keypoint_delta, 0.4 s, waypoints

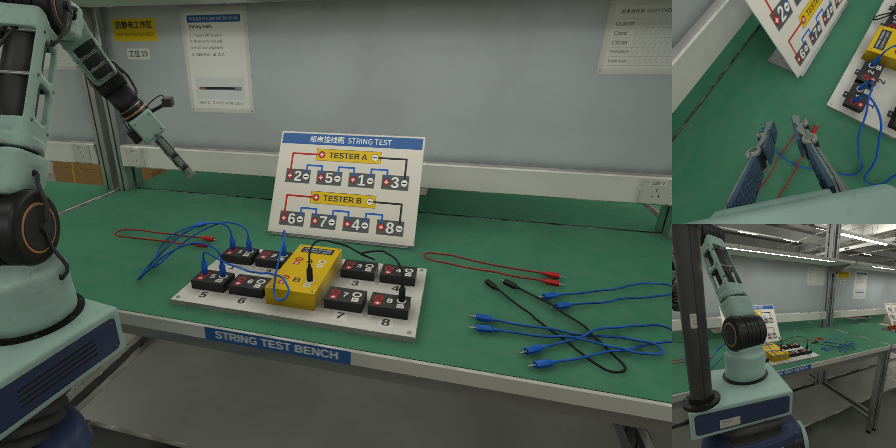R -412 303 1156, 47 85 26, 49 0 -87, 28. Base. Camera 1357, 0 37 93, 100 1 0

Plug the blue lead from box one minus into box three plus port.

R429612502520440563539440577 B500500500
